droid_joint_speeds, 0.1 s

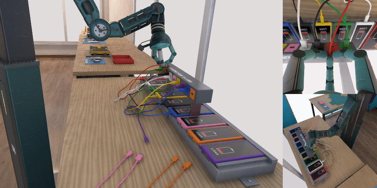R joints 30 20 95 -36 -114 -69, 439 -274 180, 30 -16 -94, 84 51 18, 8, tips 0 -17 137, 15 9 137, -2 1 133. Torso joints 823. Base. Camera -324 -898 412, 65 67 -36, 73 -69 4

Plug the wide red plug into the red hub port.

[0.01, 0.00, -0.08, 0.02, 0.07, 0.04, 0.97, 0.000, 0.000, 0.000, 0.000, 0.000, 0.000, 0.000, 0.000, 0.000, 0.000, 0.000, 0.000, 0.00]
